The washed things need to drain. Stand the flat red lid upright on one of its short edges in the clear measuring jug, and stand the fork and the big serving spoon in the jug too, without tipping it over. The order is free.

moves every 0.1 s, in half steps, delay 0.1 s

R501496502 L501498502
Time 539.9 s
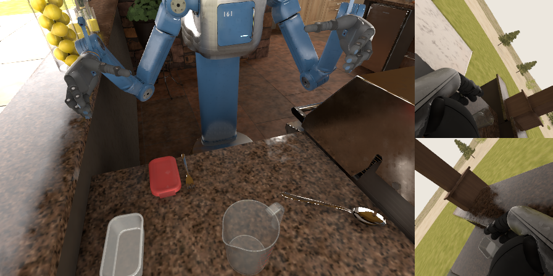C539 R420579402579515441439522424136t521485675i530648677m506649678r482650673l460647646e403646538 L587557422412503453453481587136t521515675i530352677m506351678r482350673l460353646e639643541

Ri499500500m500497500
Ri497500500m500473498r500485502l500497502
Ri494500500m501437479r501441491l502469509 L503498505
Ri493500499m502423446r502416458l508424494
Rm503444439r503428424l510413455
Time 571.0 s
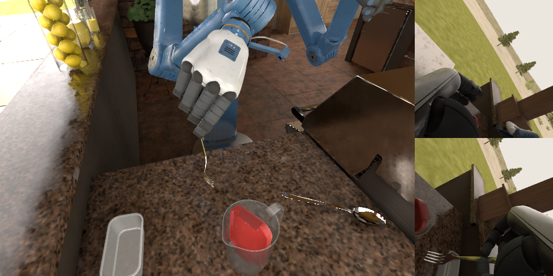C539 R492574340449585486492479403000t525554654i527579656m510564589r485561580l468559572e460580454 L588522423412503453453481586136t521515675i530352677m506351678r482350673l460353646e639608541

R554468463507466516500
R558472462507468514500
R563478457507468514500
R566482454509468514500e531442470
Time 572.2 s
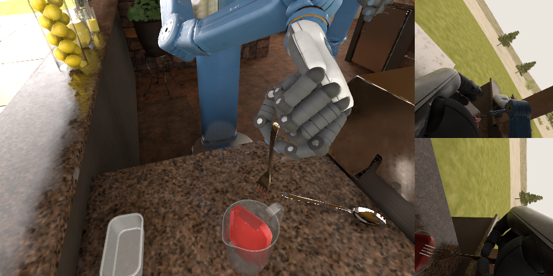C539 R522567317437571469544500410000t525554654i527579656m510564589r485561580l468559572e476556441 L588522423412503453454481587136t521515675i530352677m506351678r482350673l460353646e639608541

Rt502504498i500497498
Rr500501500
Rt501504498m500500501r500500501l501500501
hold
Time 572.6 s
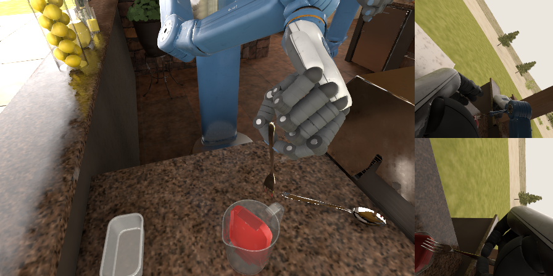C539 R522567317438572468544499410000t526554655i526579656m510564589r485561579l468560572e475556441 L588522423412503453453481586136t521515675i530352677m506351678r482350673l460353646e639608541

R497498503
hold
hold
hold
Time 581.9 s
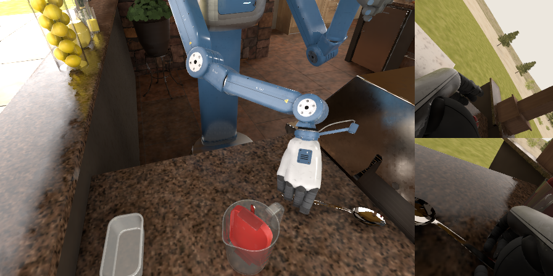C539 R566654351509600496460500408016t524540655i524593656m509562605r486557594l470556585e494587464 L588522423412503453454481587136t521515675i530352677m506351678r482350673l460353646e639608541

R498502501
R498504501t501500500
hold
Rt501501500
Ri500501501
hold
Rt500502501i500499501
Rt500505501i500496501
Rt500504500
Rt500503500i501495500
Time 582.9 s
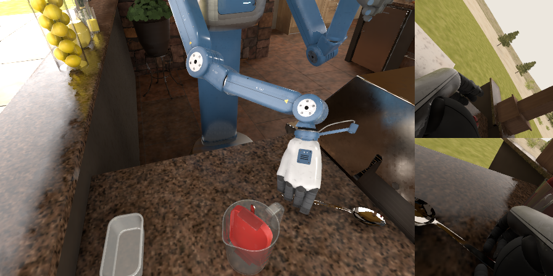C539 R566654351509600496460500408012t524543655i525591656m509561605r486557594l470556585e494587464 L588522423412503453454481587136t521515675i530352677m506351678r482350673l460353646e639608541

R497504503t500502500i501495500
hold
Rt500502500i500496500
Rt500503500i500496500
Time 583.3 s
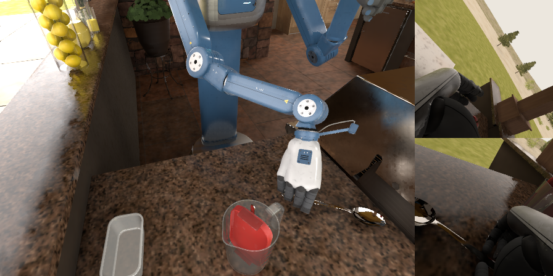C539 R566654351509600496460500408007t524546654i526586656m509561605r486557594l470556585e494587464 L588522423412503453454481587136t521515675i530352677m506351678r482350673l460353646e639608541

Ri500496500
Rt500503501i500496501
Rt500503501i500496501
Rt500503501i500496501
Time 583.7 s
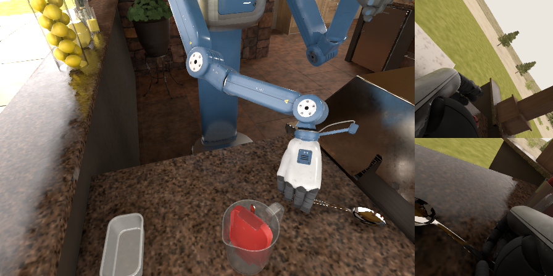C539 R566654351509600496460500408002t524549654i526582656m509561605r486557594l470556585e494587464 L588522423412503453454481587136t521515675i530352677m506351678r482350673l460353646e639608541

Rt500500499i500499499l500500499
Rt500502498i500497498m500500497r500500497l500500497
Rm500500496r500500496l500500496
Rt500504499i500496499m500500496r500500496
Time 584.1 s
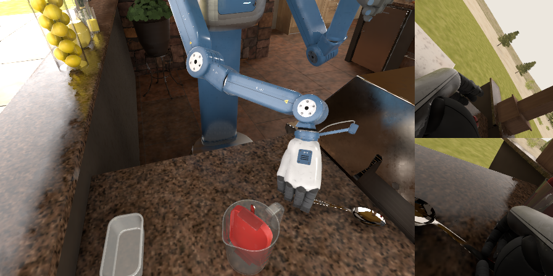C539 R566654351509600496460500408001t525549654i526581656m509562604r486557592l470556583e494587464 L588522423412503453454481586136t521515675i530352677m506351678r482350673l460353646e639608541

Rm500500496r500501497l501501497
hold
Rm500500497r499501498
hold
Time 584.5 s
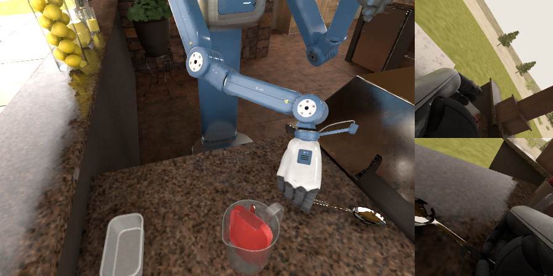C539 R566654351509600496460500408000t524550654i526581656m509562598r486558588l470557579e494587464 L588522423412503453454481587136t521515675i530352677m506351678r482350673l460353646e639608541

R497498503
R497492503
R498482501
R498472501
R498454501i500497499l500500499
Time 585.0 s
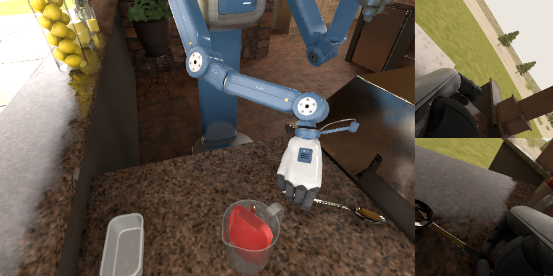C539 R566651351509600496460500408000t524551654i526579656m509561597r486558588l470557579e493587464 L588522422412503453454481587136t521515675i530352677m506351678r482350673l460353646e639608541

R498440500t501503499r500501499
R500428500m500501500e501476480
R502422499
R503418497
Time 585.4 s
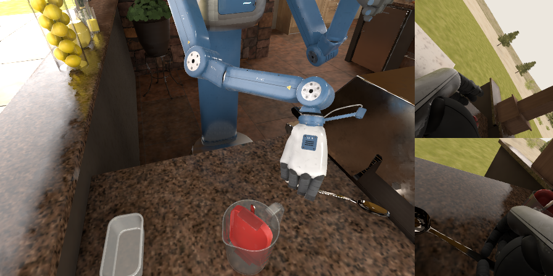C539 R566638351509600496460499409000t524551654i526579656m509562597r486558587l469557579e492585462 L588522423412503453454481587136t521515675i530352677m506351678r482350673l460353646e639608541

R507414496
R510410494
R510412492
R508424494
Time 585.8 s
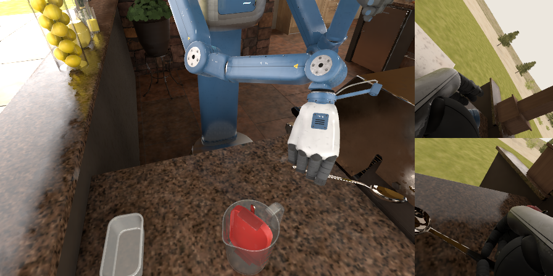C539 R568620349509600496460500408000t524551654i526579656m509562597r486558587l469557579e494579458 L588522423412503453454481587136t521515675i530352677m506351678r482350673l460353646e639608541

R505444497
R500470498
R498488501
hold
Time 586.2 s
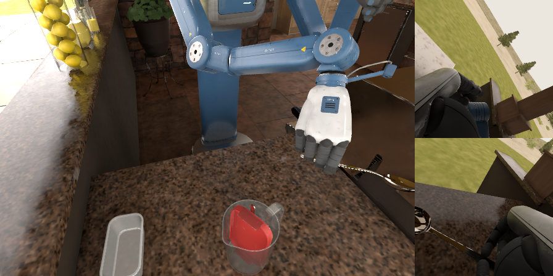C539 R569613348508600496460500408000t524551654i526579656m509562597r486558587l469557579e496576456 L588522423412503453454481587136t521515675i530352677m506351678r482350673l460353646e639608541

hold
R486486497499496506500
R476470490497492512500e494474480
R465454484496490519500e490464473
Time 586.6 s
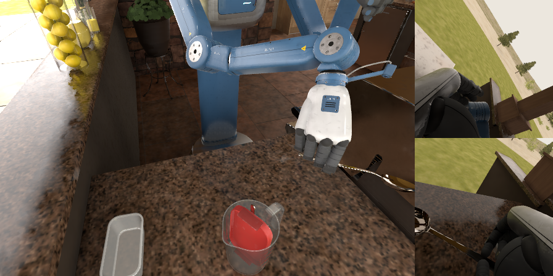C539 R567610347504600496462497407000t524551654i526579656m509562597r486558587l469557579e494574454 L588522423412503453454481587136t521515675i530352677m506351678r482350673l460353646e639608541

R455444481496488526500
R452438479495486530500
R450434476495484532500
R454436479496484534500
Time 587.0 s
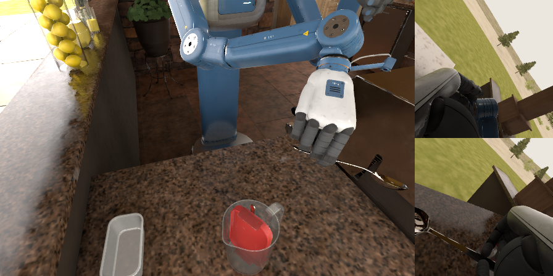C539 R558599342485599492472488405000t524551654i526579656m509562597r486558587l469557579e491569450 L588522423412503453454481587136t521515675i530352677m506351678r482350673l460353646e639608541

R455438479496484534500
R458438478496484534500
R459440480496484534500
R463444481496484534500
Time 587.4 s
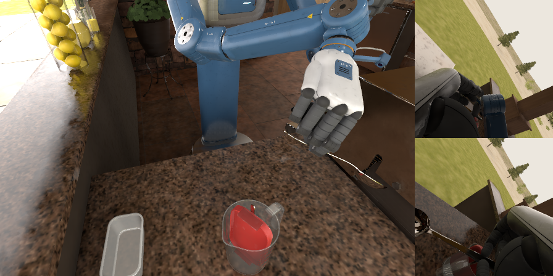C539 R547584336459590485491479403000t524551654i526579656m509562597r486558587l469557579e487559444 L588522423412503453454481587136t521515675i530352677m506351678r482350673l460353646e639608541

R463446481494486534500
R467448482494486534500
R469450483496484534500e490464483
R469452483498484534500
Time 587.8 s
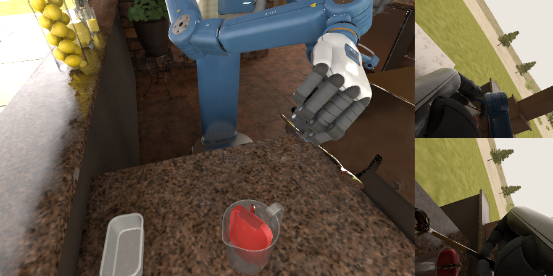C539 R539573331439575476508476403000t524551654i526579656m509562597r486558587l469557579e484552441 L588522423412503453454481587136t521515675i530352677m506351678r482350673l460353646e639608541

R469452483496486534500
R471456483496486534500
R473458484498486534500
R473460484499486533500
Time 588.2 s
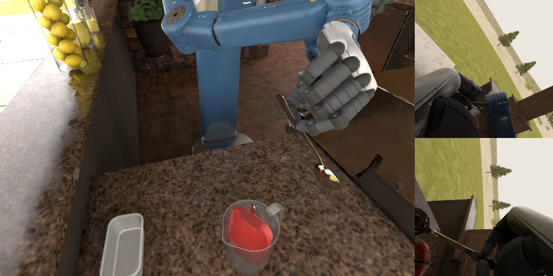C539 R533564327425559469522478405000t524551654i526579656m509562597r486558587l469557579e481548439 L588522423412503453454481587136t521515675i530352677m506351678r482350673l460353646e639608541

R473462484499484533500
R471466483498484534500t502505498i500498500
R469468483498486534500
R470470481501486533500
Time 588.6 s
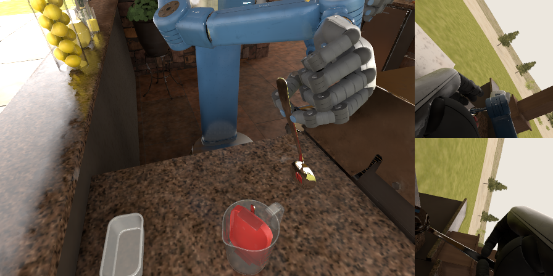C539 R527554322416534458539486409000t525551654i526580657m509562597r486558587l469557579e474544436 L588522423412503453454481587136t521515675i530352677m506351678r482350673l460353646e639608541

R471474483501488529500
R476480488501490523500e479484495
R481486492498492516500
R488490497i501496498
